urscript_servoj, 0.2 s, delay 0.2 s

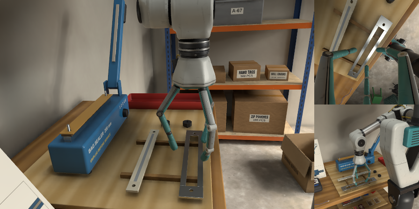R joints 91 15 -113 104 -95 68 90, 369 57 53, 0 0 -100, -100 -1 0, 72, tips 0 -43 200, 36 21 200, -36 21 200. Torso joints 446. Base. Camera 351 551 349, 18 -91 -36, -98 -17 -6
servoj([1.5916, 0.2582, -1.9637, 1.8195, -1.6605, 1.1875, 1.5714])
rq_move(151)
set_thumb([0.000, -0.043, 0.200])
set_index([0.036, 0.021, 0.200])
set_middle([-0.036, 0.021, 0.200])
set_torso([0.446])
set_base([0.000, 0.000, 0.0000])

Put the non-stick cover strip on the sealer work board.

servoj([1.6490, 0.3308, -1.8996, 1.6600, -1.5290, 1.2581, 1.3058])
set_thumb([0.000, -0.043, 0.199])
set_index([0.037, 0.021, 0.200])
set_middle([-0.036, 0.021, 0.199])
set_base([0.000, 0.000, 0.0001])
